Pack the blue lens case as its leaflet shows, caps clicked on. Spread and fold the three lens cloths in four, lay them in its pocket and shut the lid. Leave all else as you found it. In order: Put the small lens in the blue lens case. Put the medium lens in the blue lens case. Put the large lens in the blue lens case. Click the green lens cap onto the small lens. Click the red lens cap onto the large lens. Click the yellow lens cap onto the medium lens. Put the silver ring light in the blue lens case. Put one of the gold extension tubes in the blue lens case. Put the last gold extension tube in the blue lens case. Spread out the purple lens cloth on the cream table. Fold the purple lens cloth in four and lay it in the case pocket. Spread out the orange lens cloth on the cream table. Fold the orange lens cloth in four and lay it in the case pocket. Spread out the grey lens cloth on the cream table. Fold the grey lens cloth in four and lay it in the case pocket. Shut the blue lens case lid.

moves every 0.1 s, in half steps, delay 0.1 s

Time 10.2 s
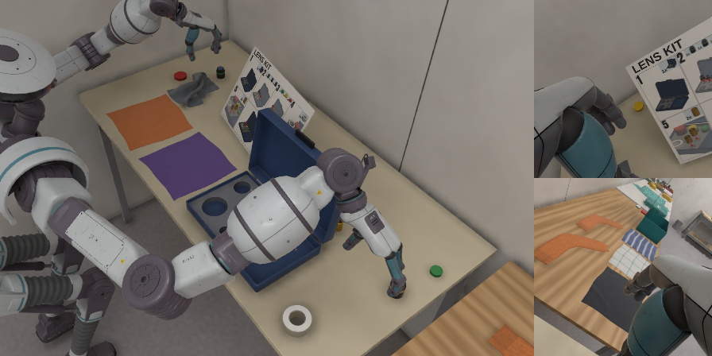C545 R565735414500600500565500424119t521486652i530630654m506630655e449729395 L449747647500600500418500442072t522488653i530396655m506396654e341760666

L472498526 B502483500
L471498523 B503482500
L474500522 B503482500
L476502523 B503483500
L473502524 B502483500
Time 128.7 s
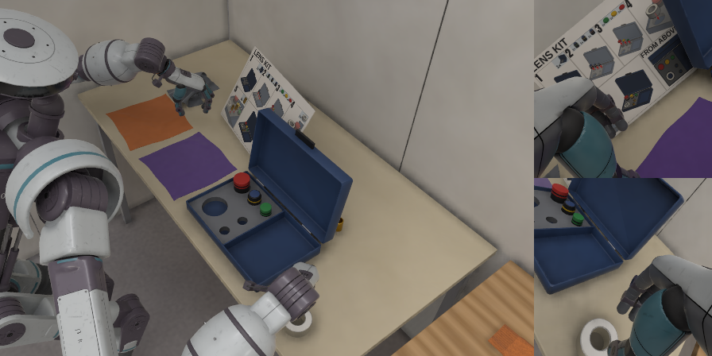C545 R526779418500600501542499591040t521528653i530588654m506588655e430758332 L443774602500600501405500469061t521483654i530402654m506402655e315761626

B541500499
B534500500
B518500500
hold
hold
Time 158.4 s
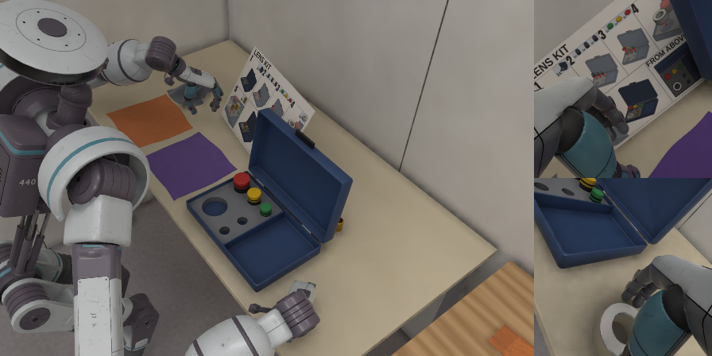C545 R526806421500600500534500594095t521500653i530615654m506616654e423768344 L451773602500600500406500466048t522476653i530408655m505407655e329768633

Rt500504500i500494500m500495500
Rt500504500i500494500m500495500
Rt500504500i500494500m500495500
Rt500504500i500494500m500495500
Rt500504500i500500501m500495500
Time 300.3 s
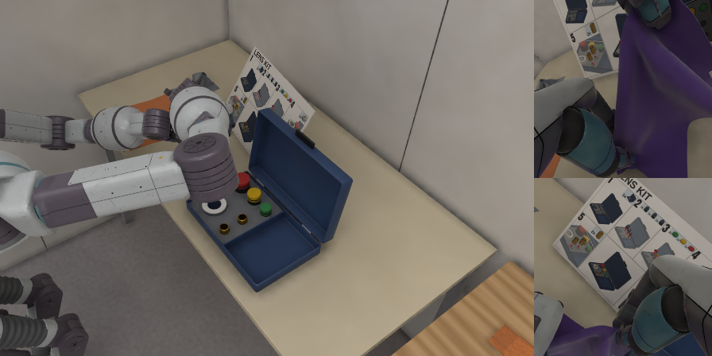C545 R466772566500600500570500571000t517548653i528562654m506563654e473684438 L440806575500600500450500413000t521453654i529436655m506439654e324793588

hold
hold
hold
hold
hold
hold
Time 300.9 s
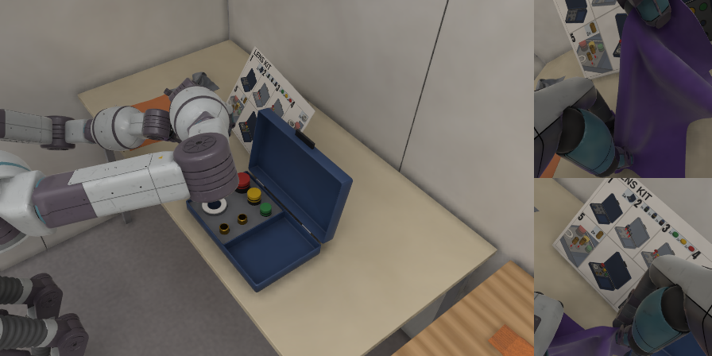C545 R466772566500600500570500571000t517548653i528562654m506563654e473684438 L440806575500600500450500413000t520453654i526436655m506440654e324793588

hold
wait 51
L498496504500502500500
L497492510500506500500
L496488516500510500500
L494486519499512502500
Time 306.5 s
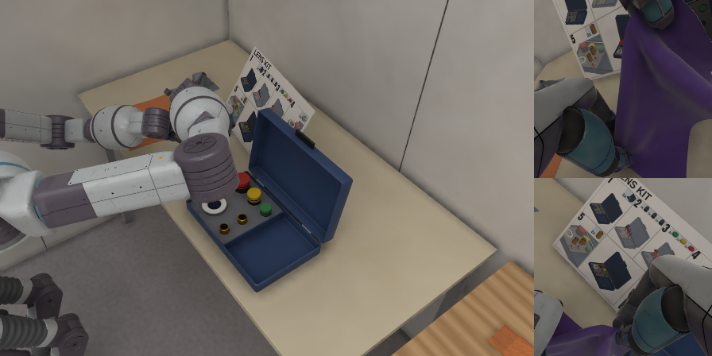C545 R466772566500600500570500571000t517548653i528562654m506563654e473684438 L440806576500600500449501414000t521453654i526435655m506440654e323792589

L493482521500512500500e482482524
L492480523500514500500
L492478523500516500500
L493478526498514499500
L494476524498514499500
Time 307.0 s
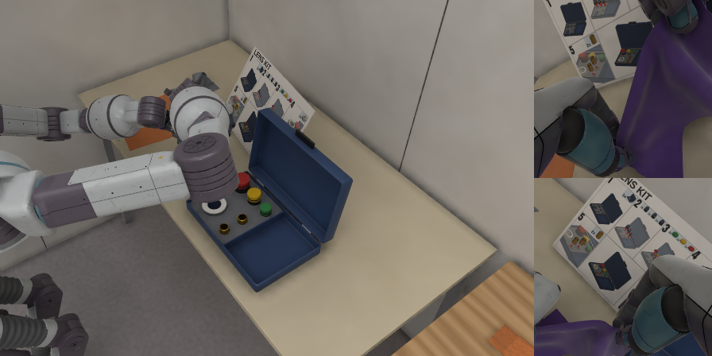C545 R466772566500600500570500571000t517548653i528562654m506563654e473684438 L438801581500600501438500421000t521453654i526435655m506440654e319788595

L495474527500514500500
L496472525500516500500
L496472523500516500500
L496472523498514499500
L499472522498514499500
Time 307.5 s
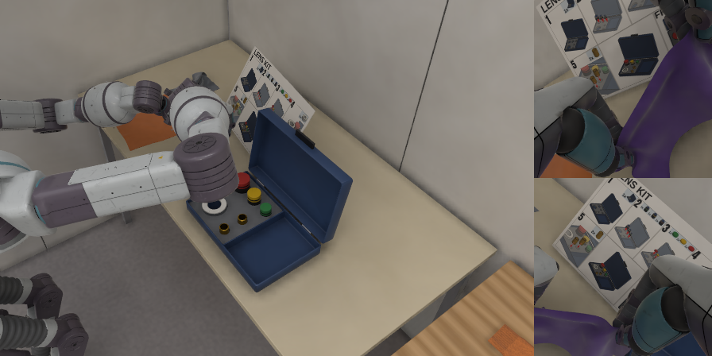C545 R466772566500600500570500571000t517548653i528562654m506563654e473684438 L437794588500600501428500431000t521453654i526435655m506440654e315783600

L499470522500516500500
L502468522500516500500
L503468520500514500500e496474520
L502470517500514500500
L504468518500514500500
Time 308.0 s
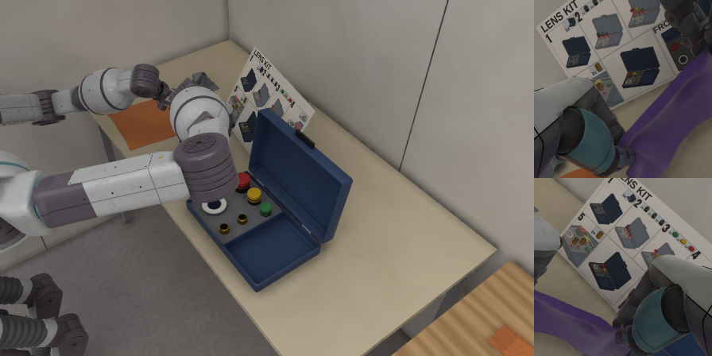C545 R466772566500600500570500571000t517548653i528562654m506563654e473684438 L437786594500600500419500442000t521453654i526435655m506440654e313777605

L505468516498514499500
L505466516498510499500
L507464517500506500500
L508468514500504500500
L508472511
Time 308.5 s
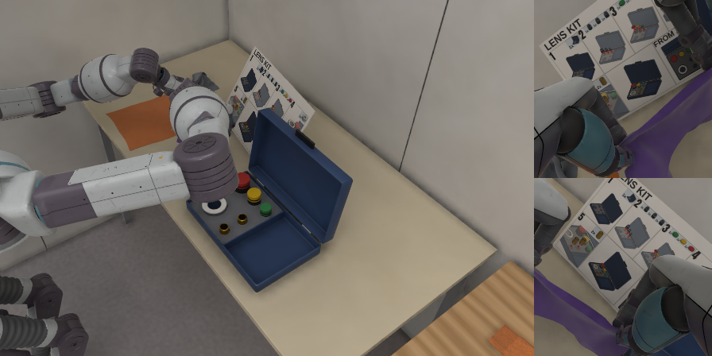C545 R466772566500600500570500571000t517548653i528562654m506563654e473684438 L438777598500600500413500451000t521453654i526435655m506440654e313772609

L505478507
L504484505
hold
hold
hold
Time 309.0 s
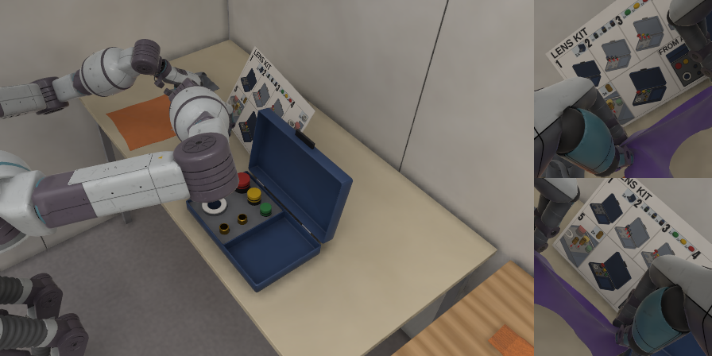C545 R466772566500600500570500571000t517548653i528562654m506563654e473684438 L440772600500600500413500451000t521453654i526435655m506440654e316769610

hold
hold
hold
hold
hold
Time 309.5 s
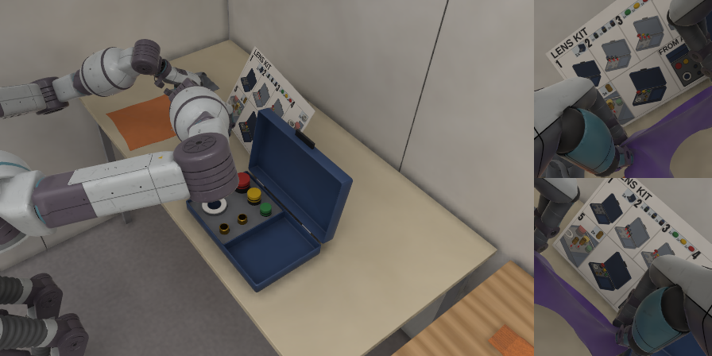C545 R466772566500600500570500571000t517548653i528562654m506563654e473684438 L440772600500600500413500451000t521453654i526435655m506440654e316769610

hold
hold
hold
hold
hold
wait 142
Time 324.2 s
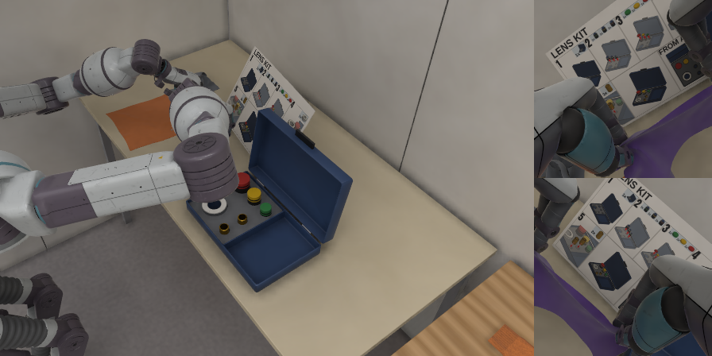C545 R466772566500600500570500571000t517548653i528562654m506563654e473684438 L440772600500600500413500451000t521453654i526435655m506440654e316769610

hold
hold
hold
hold
hold
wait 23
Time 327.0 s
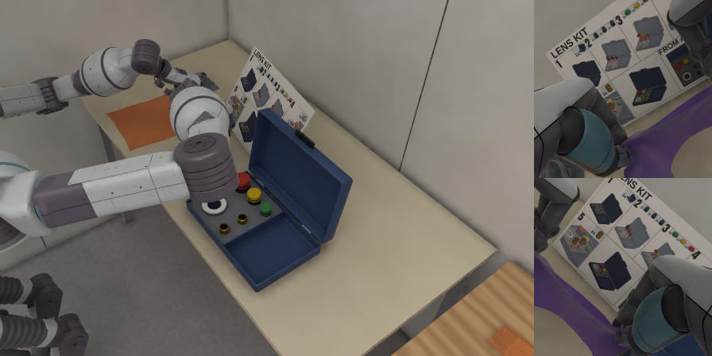C545 R466772566500600500570500571000t517548653i528562654m506563654e473684438 L440772600500600500413500451000t521453654i526435655m506440654e316769610

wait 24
R496500495 L495500497
R490500490e502508492 L489500492
R481502485 L481500485
R477502480 L477502480
R472500476 L472502476
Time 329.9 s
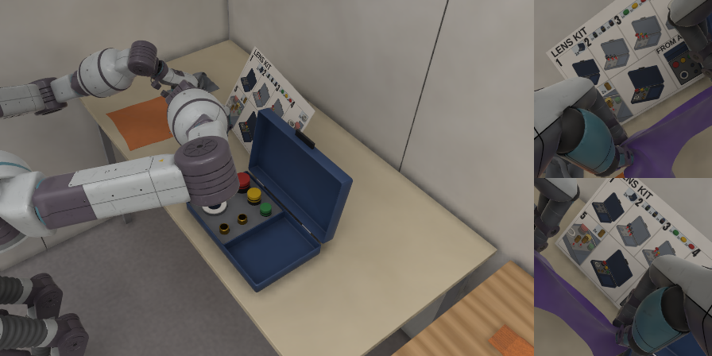C545 R463773564500600500570500571000t517548653i528562654m506563654e474685437 L437772598501600500413501451000t521453654i526435655m506440654e314770610

R470502475 L469502474
R469504474 L469502474e479500505
R469504474 L469504474499500502500
R470504475 L470504475
R470504475 L470504475
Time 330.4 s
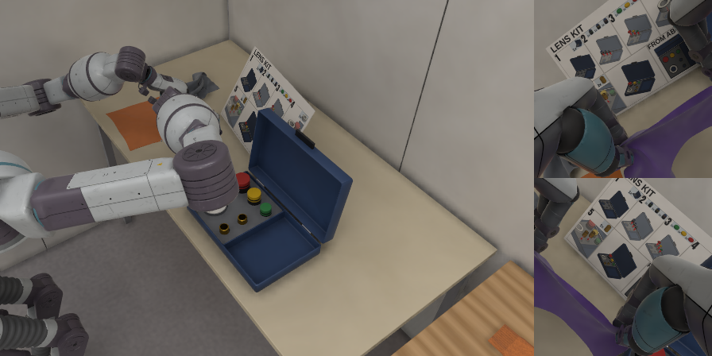C545 R455773557500600500570500571000t517548653i528562654m506563654e474684433 L429773591500600500413500451000t521453654i526435655m506440654e308772610

R469506474 L470504475
R469506474e502508488 L469506474
R470506475 L469508474
R470508475 L470508475
R470510475 L472508476
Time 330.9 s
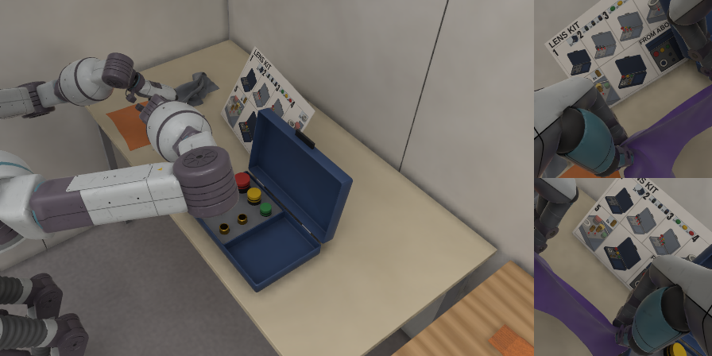C545 R447775550500600500570500571000t517548653i528562654m506563654e474685429 L420774584500600500413501451000t521453654i526435655m506440654e303774610

R472510476 L472510476
R476514478 L474514477
R478518481 L478518481
R486524488 L486524488
R495526497 L496526498
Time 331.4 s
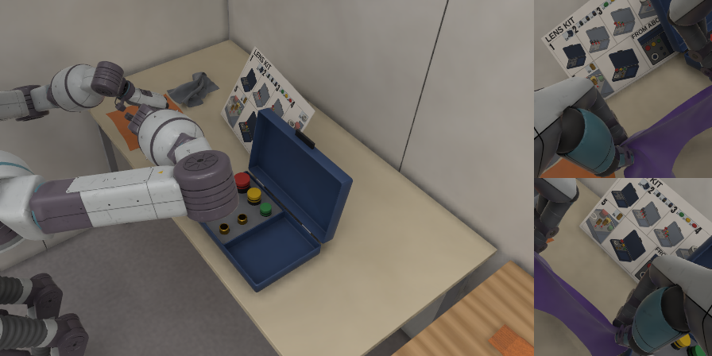C545 R441778544500600500570500571000t517548653i528562654m506563654e474686428 L414777578500600500413500451000t521453654i526435655m506440654e298777608

R506528506e503522511 L506528506
R516528513 L514528512e495504497
R521528516 L520526518
R524530518 L522530519
R526516523 L526518523
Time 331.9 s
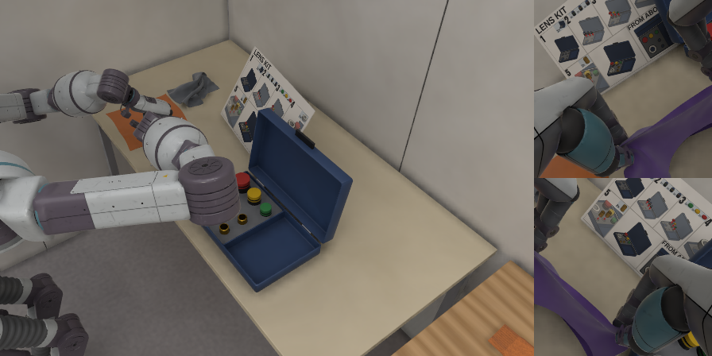C545 R443786546499600500570501571000t517548653i528562654m506563654e475692430 L417785581500600500413500451000t521453654i526435655m506440654e295779607

R524522522 L525524521
R525522521 L526522523
R527522522 L526520523
R527520522 L527520522
R526520523 L527520522
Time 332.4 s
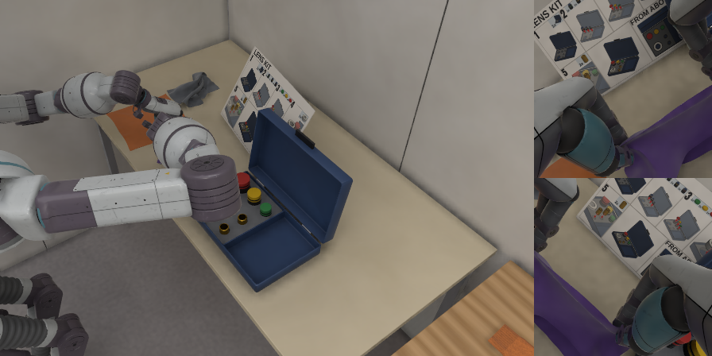C545 R450792552499600499570501571000t517548653i528562654m506563654e475694434 L424791587500600500413499451000t521453654i526435655m506440654e298780606

R526520523 L526520523
R526520523 L524520522
R525520521 L524522522
R527520522 L526522523
R529520523 L527520522
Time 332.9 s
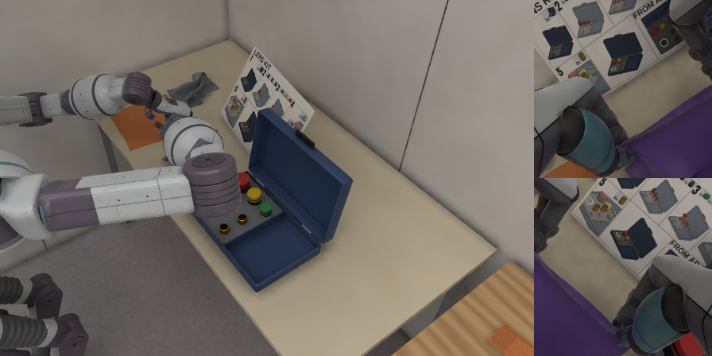C545 R457798558499600499570501571000t517548653i528562654m506563654e475697438 L431797593500600500413499451000t521453654i526435655m506440654e301781605

R526520523 L527518522e513496500
R526518523 L528518524
R528516524 L528516524
R530516523 L528516524
R529514523 L528514524
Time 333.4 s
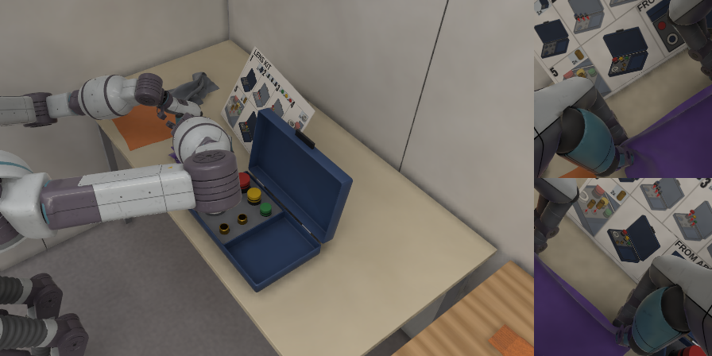C545 R464802564499600499570501571000t517548653i528562654m506563654e475699443 L438801598499600500413499451000t521453654i526435655m506440654e305781604

R523512520 L522512521
R520510518e500512509 L518510517
R516508513 L514508512
R510506508 L511506508
R504502505
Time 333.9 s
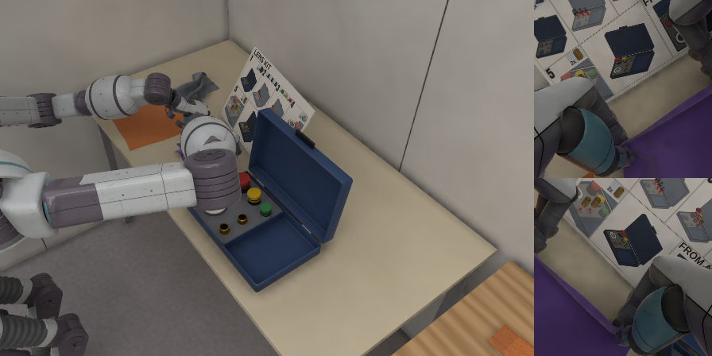C545 R470805570499600500570501571000t517548653i528562654m506563654e475701447 L444805604500600500413500451000t521453654i526435655m506440654e310781604

hold
R500500500
hold
hold
hold
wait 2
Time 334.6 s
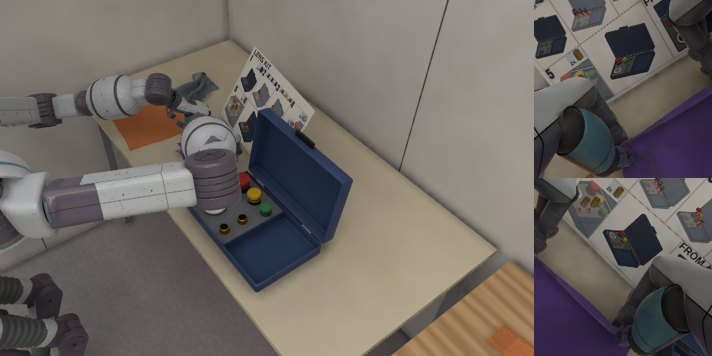C545 R471806570500600500570500571000t517548653i528562654m506563654e475702448 L444805604500600500413500451000t521453654i526435655m506440654e310781603

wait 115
R505504503 L504504505
R508506507 L510508508
R506506506
hold
L499500502
hold
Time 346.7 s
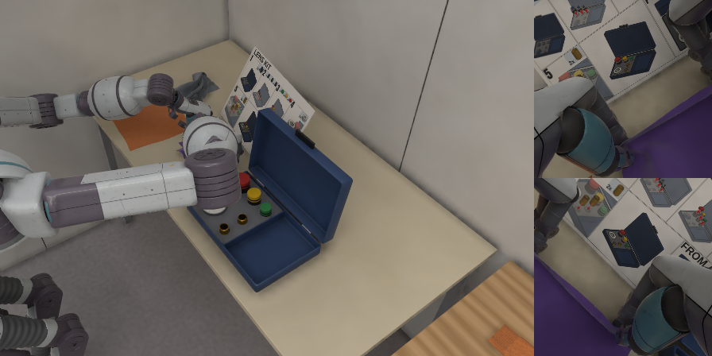C545 R472807571499600500570501571000t517548653i528562654m506563654e475702449 L446806605500600500413500451000t521453654i526435655m506440654e311781603

Ri501483493 Lt503474490
Rt506515494i501493497m500500498 L500500500t502484493i503512495m500499498
Rt505497499i502510501m500512500 Lt501502498i503494499m500486500
Rt504484500i501520501m500514499 Lt500515499i503482500m500474502
Rt504481501i501523500m500517501 Lt499518500i502480499m500479501
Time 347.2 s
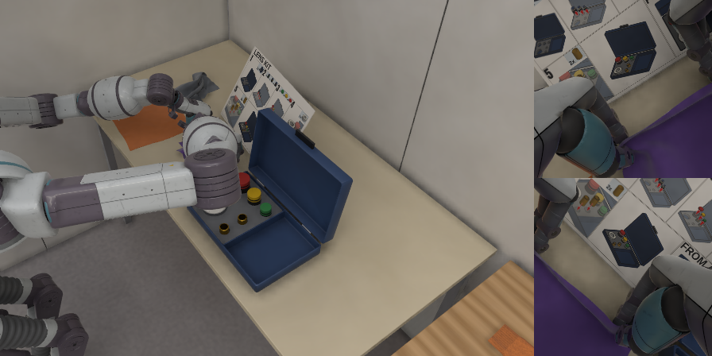C545 R472807571500600500570500571000t517548652i529564655m506567653e475702449 L446806605500600500413500451000t522453653i528434655m506437653e311781603

Rm500513501 Lt499515501m500487500
Rt500495500i500506499 Lt500506501i500494500
Rm500503500 Lt500501500i500499500m500499500
hold
hold
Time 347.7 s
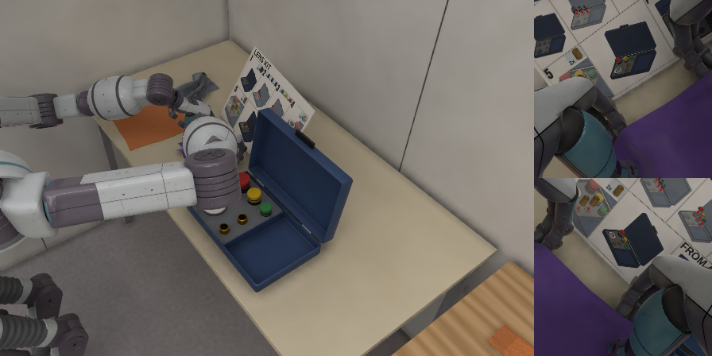C545 R472807571500600500570500571034t521531653i530585654m506585654e475702449 L445806605500600500413500451034t521469653i530415654m506415654e311781603

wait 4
R500492500 L498492499
R498484499 L496482498
R495476497501500498500 L496474495501500498500
R494476494502500496500 L491472491503500495500
R490484492507498492500 L485480485506500489500
R488494493510498490500 L479492480508500486500
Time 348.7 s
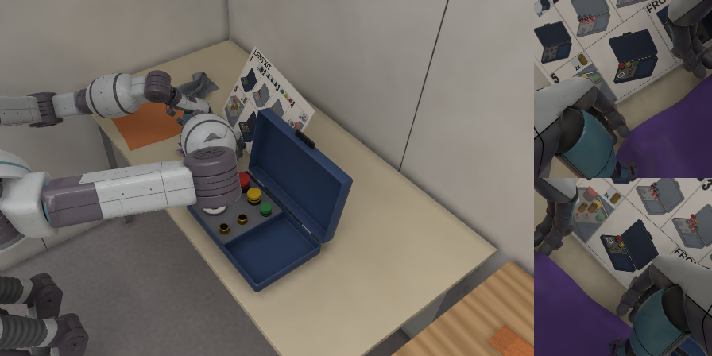C545 R471802570501600501570499571034t521531653i530585654m506585654e475700447 L444801604502600501413502451034t521469653i530415654m506415654e310780604

R485500494513498489500 L477500476509500484500
R485500494513496489500 L476498478511498483500e454514497
R486502492513496489500 L476500478510498482500
R486502492513498489500 L477500476509500484500
R485502494514498487500 L478502479509500484500
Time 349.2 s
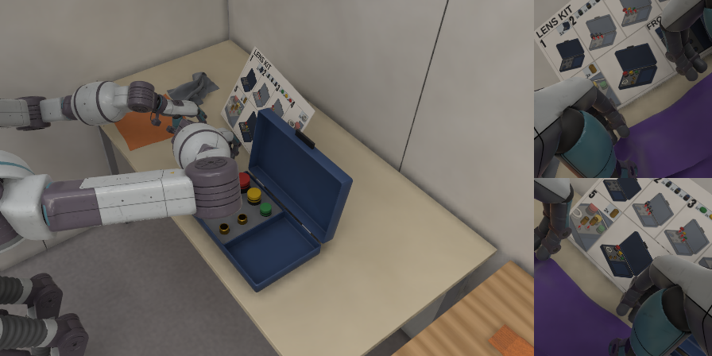C545 R468801569511599512567484572034t521531653i530585654m506585654e476703442 L439800599517598510415519451034t521469653i530415654m506415654e298784603

R485502494513496489500 L478506479508500486500
R488504493510498490500 L480516482505500491500
R489508494508498493500 L486522488
R489512494 L491524491501500498500
R494512494503500499500 L494520494
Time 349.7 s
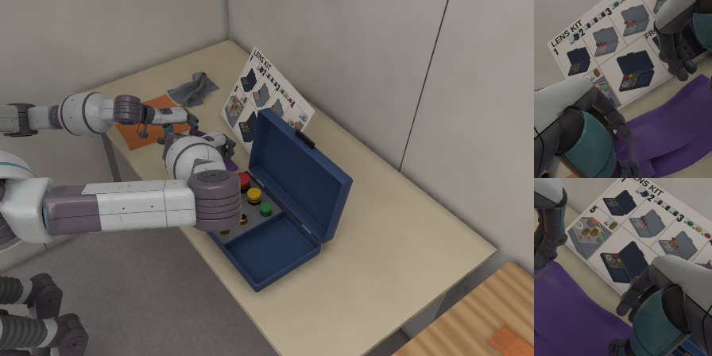C545 R465802567520595522564470571034t521531653i530585654m506585654e476709438 L434802594527595515418531452034t521469653i530415654m506415654e288789599

R496508495 L497512496
hold
L500500500
hold
hold
L498506499
